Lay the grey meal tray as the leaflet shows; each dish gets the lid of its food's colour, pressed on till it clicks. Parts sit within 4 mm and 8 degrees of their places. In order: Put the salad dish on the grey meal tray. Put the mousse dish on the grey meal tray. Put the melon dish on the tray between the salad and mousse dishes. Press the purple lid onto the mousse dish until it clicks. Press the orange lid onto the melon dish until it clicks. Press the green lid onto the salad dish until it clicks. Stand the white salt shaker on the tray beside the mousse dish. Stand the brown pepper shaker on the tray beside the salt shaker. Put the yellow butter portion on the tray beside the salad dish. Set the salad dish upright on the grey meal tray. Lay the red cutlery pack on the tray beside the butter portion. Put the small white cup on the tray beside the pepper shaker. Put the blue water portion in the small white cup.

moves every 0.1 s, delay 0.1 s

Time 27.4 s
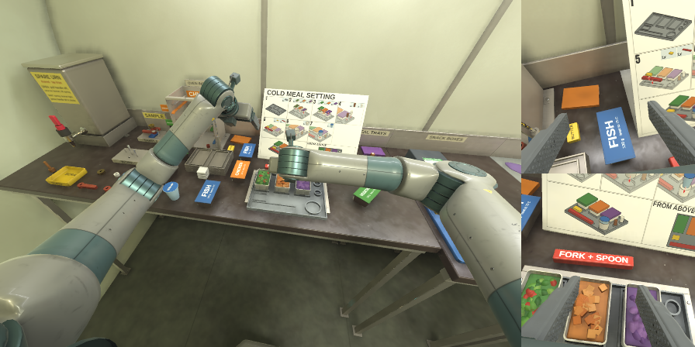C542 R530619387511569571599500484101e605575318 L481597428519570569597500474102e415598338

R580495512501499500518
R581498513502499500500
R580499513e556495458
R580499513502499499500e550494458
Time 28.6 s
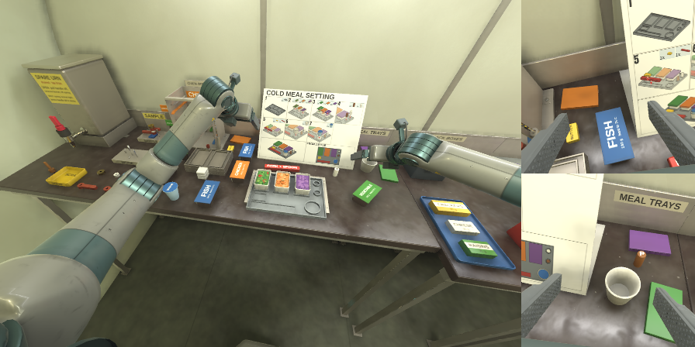C542 R611618403509566574599500488119e649568280 L481597428518570569597500474102e414598338

R559498543e491497515
R545499558501500499500e477498534
R528502568
R517506569501500499500
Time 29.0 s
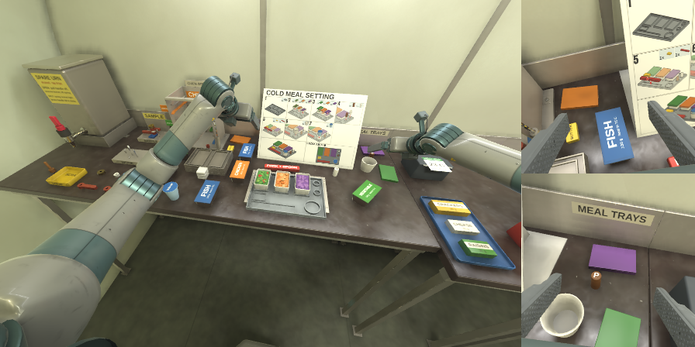C542 R629618420508566575599500489119e644567287 L481597428518570569597500474102e414598338

R509510557
R504513540
R501510521
hold
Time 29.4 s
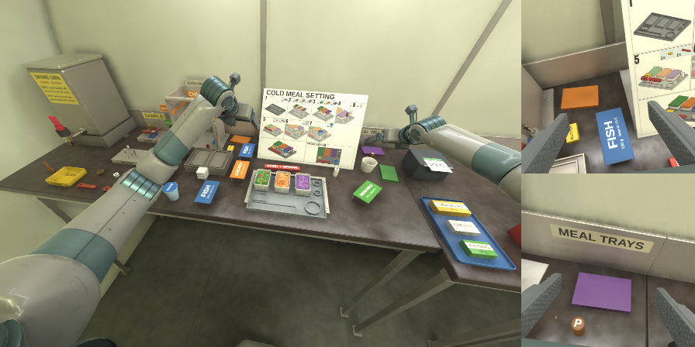C542 R632622435508566575599500489119e634569298 L481597428518570569597500474102e414598337

hold
R498500499
hold
hold
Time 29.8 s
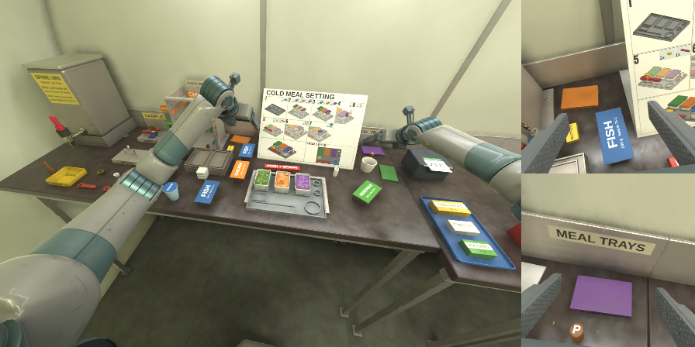C542 R632623437509565575599500489119e631570301 L481597428518570569597500474102e414598338

hold
R498498499
R497498499
R496498499
hold
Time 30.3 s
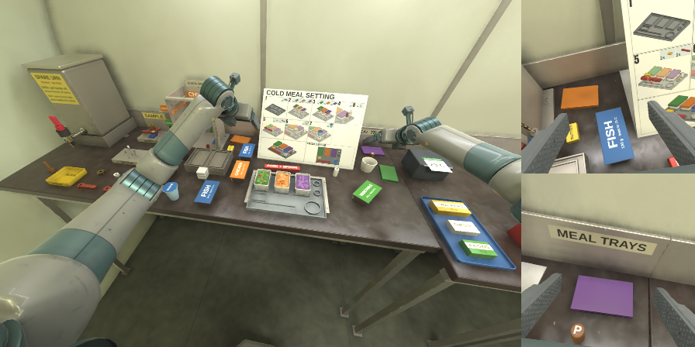C542 R631623437509565575599500488119e631570301 L481597428518570569597500474102e414598338

hold
hold
R500505503500500500491
R500513509
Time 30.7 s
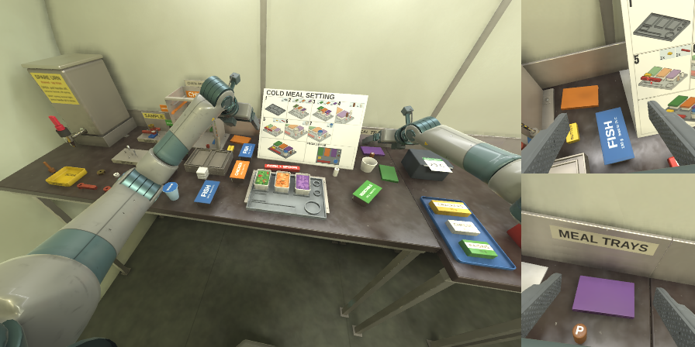C542 R631623437509565575599500489117e631570301 L481597428518570569597500474102e414598338

R501524514
R501529515
R501527511
R500522505
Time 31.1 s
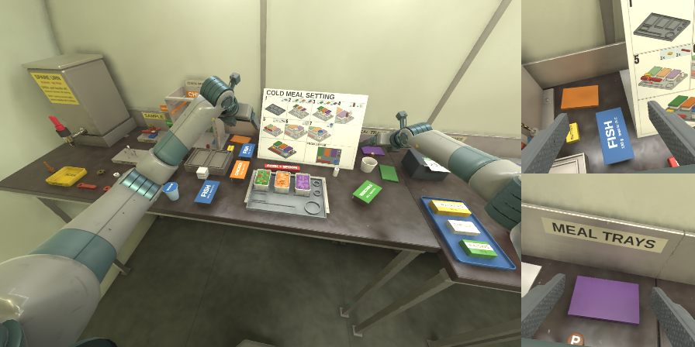C542 R632632442508566575599500489110e623575306 L481597428518570569597500474102e414598337

R500512501
R499505499500500500480
hold
hold
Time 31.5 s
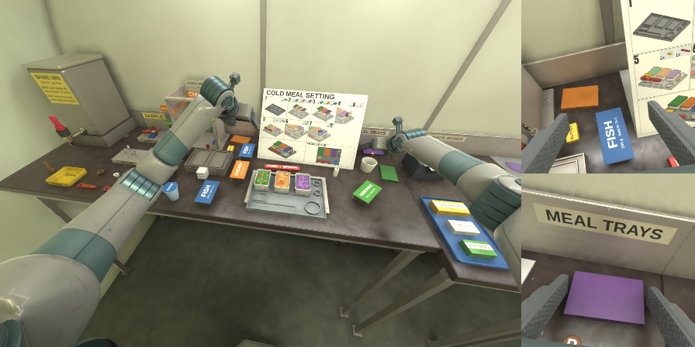C542 R632636443508566575599500489094e621577308 L481597428518570569597500474102e414598338

hold
R499497498 L500501499
R499486498500500500496 L501511500
R498472496 L501521500
R497456484 L501528500500501500500
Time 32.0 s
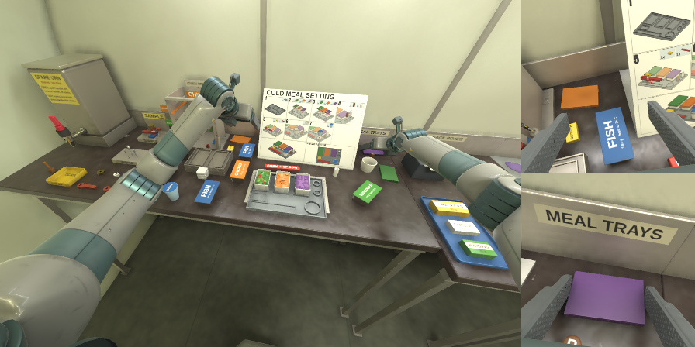C542 R632634443509566575599500489094e622575307 L481599428518570569597500474102e414600337

R494450470 L501527500
R491460452 L501518499
R488476440e548486452
R480491433500495501500e546493448
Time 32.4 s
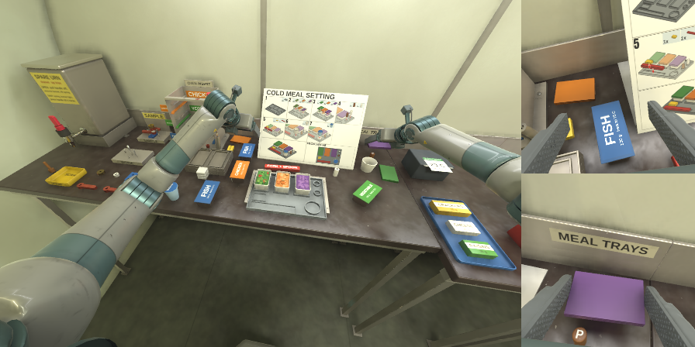C542 R630620433509565575599500488094e637568295 L482607428519570568596500474102e413603335

R468497432500488501500e541495448
R452500439500479501500
R439500449499471500500
R430500461499466500500
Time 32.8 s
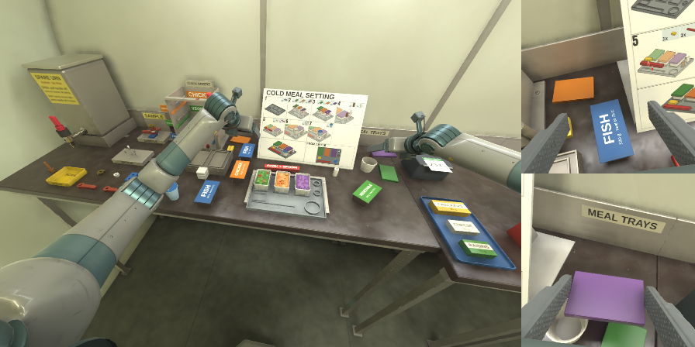C542 R619619412498565576600500502094e649567279 L482607429519570568596500473102e413603335

R426499469499463500500
R424499474500461501500
R425498475500461501500
R426498475500461501500
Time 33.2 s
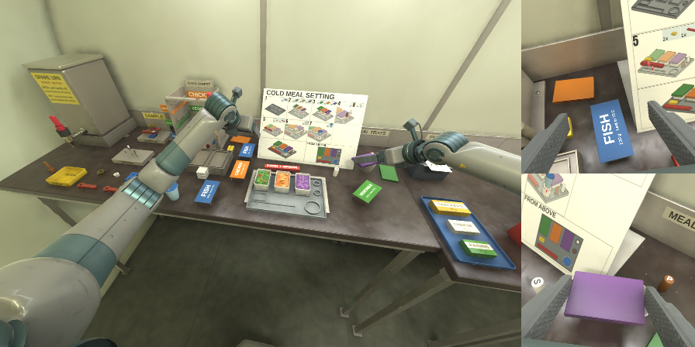C542 R599619403472566570593500538094e651566277 L482607429519570568596500474102e413603335

R426497474500461501500
R426498473501460501500e481515526
R428498472501461501500
R431499469501461501500
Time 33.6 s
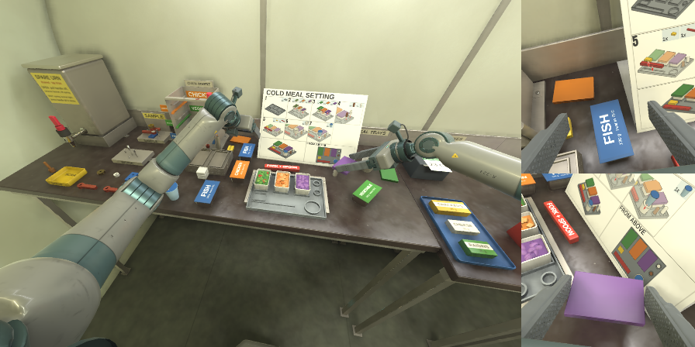C542 R572619393441566547563500578094e645571284 L482607429519570568596500474102e413603335

R435501466500462501500
R445501467500467500500
R458502471500474500500
R474501479500483500500
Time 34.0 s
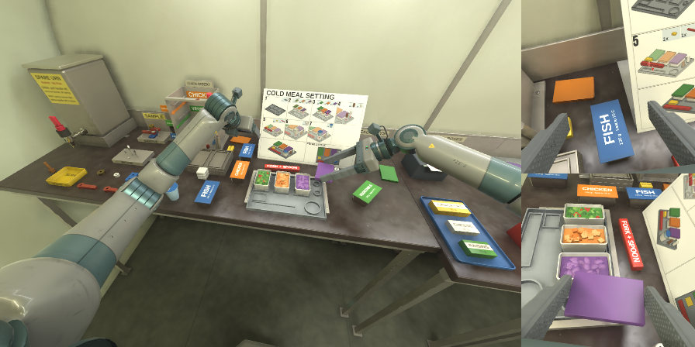C542 R551620382427565519526500597094e638575293 L482608429519570568596500474102e414604335

R487500488
hold
hold
hold
